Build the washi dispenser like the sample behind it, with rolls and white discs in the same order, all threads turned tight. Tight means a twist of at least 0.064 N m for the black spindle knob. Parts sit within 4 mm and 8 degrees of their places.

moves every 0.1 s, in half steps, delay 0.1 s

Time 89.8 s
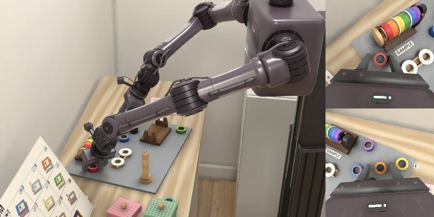C530 R456780705447584489480500598056e544691763 L437787639471584546584500554054e519686585

hold
L504496497502500501497
hold
hold
L505498498
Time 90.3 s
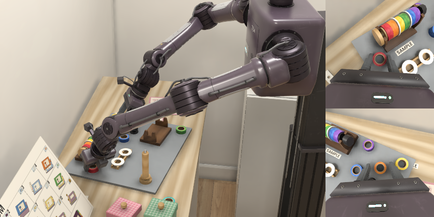C530 R456780705447584489480500598056e544691763 L437787639471584546584500554040e519686584

hold
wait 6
L507484499
L511466496
L518442491
L533428488
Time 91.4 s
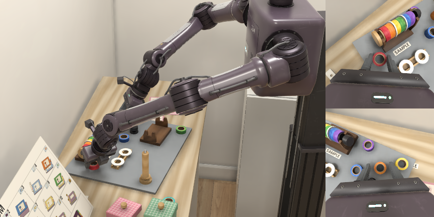C530 R456780705447584489480500598056e544691763 L438782639471584546584500554040e518683581

L549420482500498500500
R503498499 L562424480500496500500e514434429
L570430477500496500500e522444430
L575436475500496500500e531454430
L579442473501496498500
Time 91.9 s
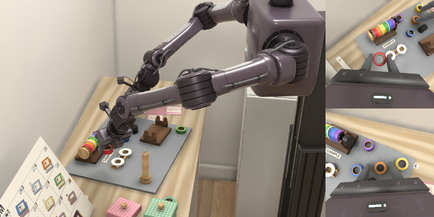C530 R456780705447584489480500598056e544691763 L453762634469584545583501556040e522666560

L582448472501496498500
L586454472498494499500
L588464473498494499500
L582482475501494498500
L571502475
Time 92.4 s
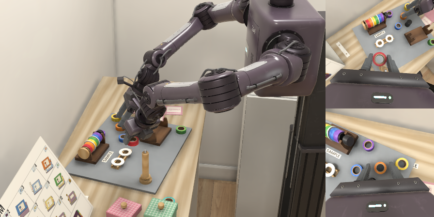C530 R457780705447584489480500598056e544691763 L475750626467584543580501561040e535657542

L547514483500498500500
L525516490
L511510496
hold
hold
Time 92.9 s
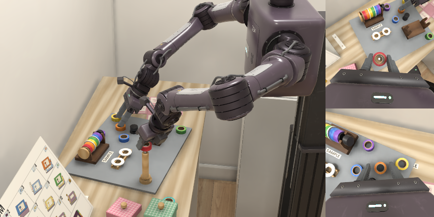C530 R456780705447584489480500598056e544691762 L484752623466584542579500562040e541658536

hold
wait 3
L500500500
hold
hold
hold
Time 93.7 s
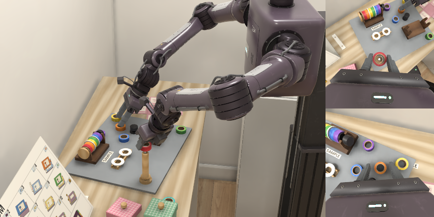C530 R456780705447584489480500598056e544691763 L484752623466584543579500562040e541658536

L503504499
L502512501
L502522501
L503530499
L503542499e486516511
L503556499e482524518
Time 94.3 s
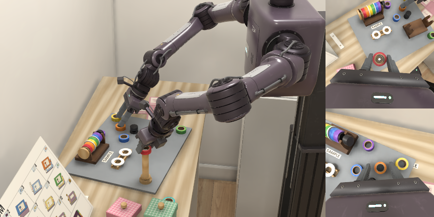C530 R456780705447584489480500598056e544691763 L484757623466584542579500562040e540661537

L503566499e481532520
L503572499e484540519
L503568499e493552514
L503560499e500552509
L504538497e497532510
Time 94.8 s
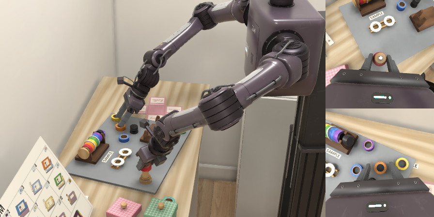C530 R456780705447584489480500598056e544691762 L484775624467584542579500562040e536670541

L503518499500500500515
L502506501
hold
hold
hold
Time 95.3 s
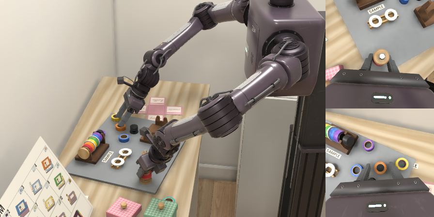C530 R456780705447584489480500598056e544691763 L484781624467584542579500562040e536675542

hold
hold
hold
R503510499 L504486488502498501500
R502522501 L504470475
R504528500 L508456453502494501500
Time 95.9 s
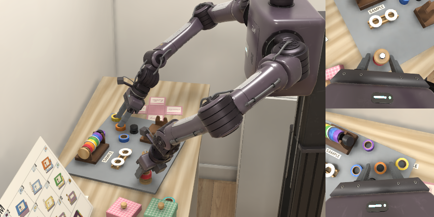C530 R456781705447584489481500598056e544692762 L484780623466584543578500562055e537674541

R502524501500500500483 L509446433503488504500
R503514499 L512442419504484504500
L512442414506480505503
R504500500 L510444413508478506500
L509446415507478508500
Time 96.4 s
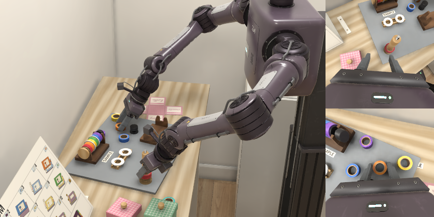C530 R456786705447584489480500598041e544694761 L486766604458581541570500571055e555667527

L509446415505478507500
L510446413505478507500
L511448412505478507500
L511448412504478509500
L510452413504478509500
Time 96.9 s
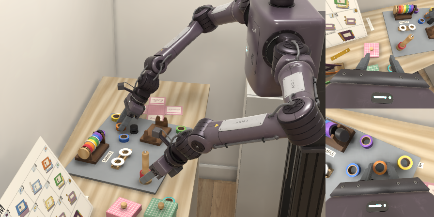C530 R457786705447584489480500598041e544694761 L489750577443575534552500586058e589664518

L510458418504478506500
L508468437502484505500
L505480460500490504500
L503492481
hold
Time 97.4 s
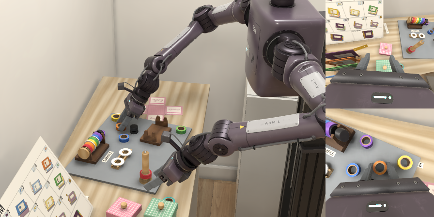C530 R457786705447584489480500598041e544694761 L491742561435571527539500592058e602664519

hold
hold
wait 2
L503498504
hold
hold
